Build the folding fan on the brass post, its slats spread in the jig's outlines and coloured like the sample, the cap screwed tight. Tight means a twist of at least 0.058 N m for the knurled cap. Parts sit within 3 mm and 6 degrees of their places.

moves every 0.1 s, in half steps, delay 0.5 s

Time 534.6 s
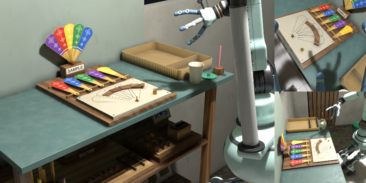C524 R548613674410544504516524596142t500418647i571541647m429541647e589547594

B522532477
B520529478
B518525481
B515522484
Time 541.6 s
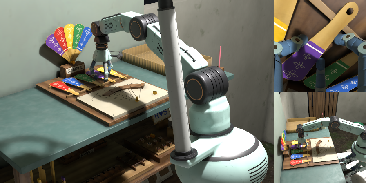C524 R455685712499600500438500421051t500467647i530517647m472517647e506604644

hold
hold
R500482500
R501464496
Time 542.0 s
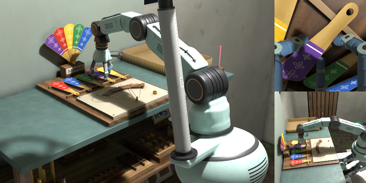C524 R455685712499600500438500421048t500468647i527517647m473517647e506604644

R510454473500492500500
R520458445500484500500
R527472422500478500500
R532492412500476500500i499498499m501496499
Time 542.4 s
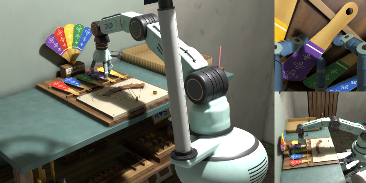C524 R455683712500600500438500421047t500468647i527517647m474517647e507604644

R535500408500474500500
R534502405498474501500
R533502403497474499500
R535502407499474498500
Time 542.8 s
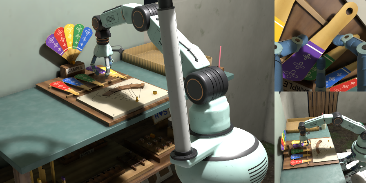C524 R458675704499600500444500417047t500468647i527517647m474517647e509593639

R535500407499474498500
R535500407499476498500
R534500405500474500500
R533502407498474501500
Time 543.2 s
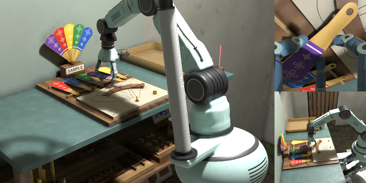C524 R465675684498600500461500408047t500468647i527517646m474517646e515575626

R531502414497476499500
R527504428499480498500
R519510449499486498500
R510514472498492501500
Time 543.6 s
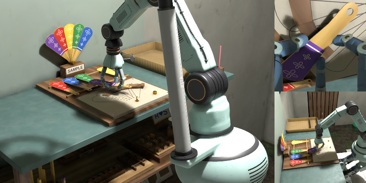C524 R472676663499600501479501402047t500468647i527517646m474517646e522563614

R504510488
hold
hold
hold
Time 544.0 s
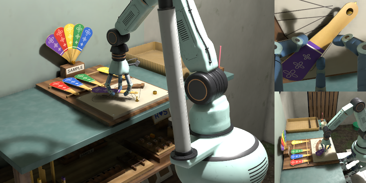C524 R478676646499600501496501400047t500468647i527517646m474517646e528556604

hold
R498508501
R500514500
R500518500
R500516500
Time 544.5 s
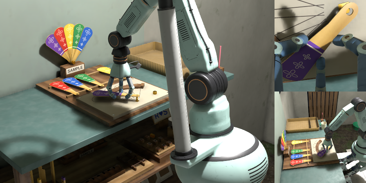C524 R479678643499600500498500400047t500468647i527517646m474517646e529556603

R500510500
hold
hold
hold
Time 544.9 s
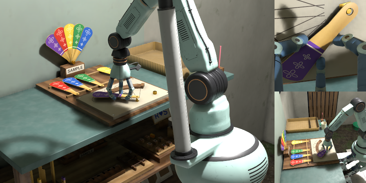C524 R479680644499600500498500400047t500468647i527517646m474517646e528556604

hold
Rt500503499i500499500m500498500
Rt500499500i500499500m501500500
Rt500498500i502501500m498501500
Rt500496500i504502500m496502500
Rt500494500i506503500m493503500
Ri504502500m495502500
Rt500498499
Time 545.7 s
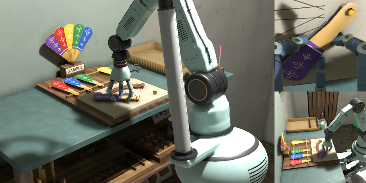C524 R479682644499600500498500400048t500468647i527517646m473517647e527557605

Ri501500500
hold
hold
R496478501
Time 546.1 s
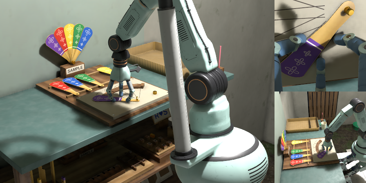C524 R479682644499600500498500400056t500463647i531518646m470519647e527557605

R487458506500504500500
R458466520500512500500
R427488535499520498500
R409500545499526498500
R407502545500526500500
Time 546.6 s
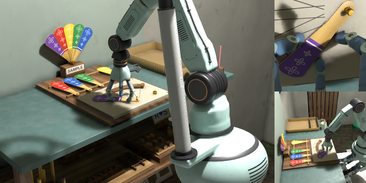C524 R479682644499600500498500400060t500461646i533519646m467520647e527557605

R411502542501526502500
R413502541501526502500
R411504544501526502500
R409504545501526502500
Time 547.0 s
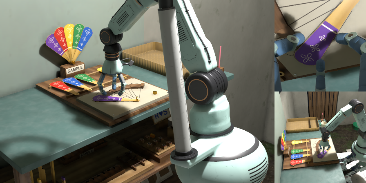C524 R468676649500600500487500401061t500461646i533519646m467520647e524558606

R409504543501526502500
R409502543501526502500
R409502545501526502500
R411504544501526502500
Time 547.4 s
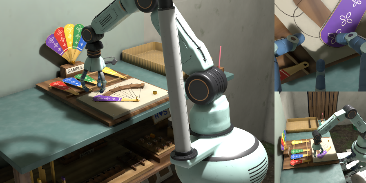C524 R449676658500600500468500405061t500461646i533519646m467520647e512569614

R427512535501520502500
R446516526501516502500
R471510514
R491504505
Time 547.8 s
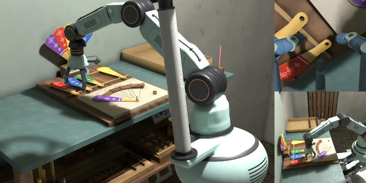C524 R429677668500600500450499413061t500461646i533519646m467520647e499584620

hold
hold
hold
R500510500t500505500i495497500m505496500
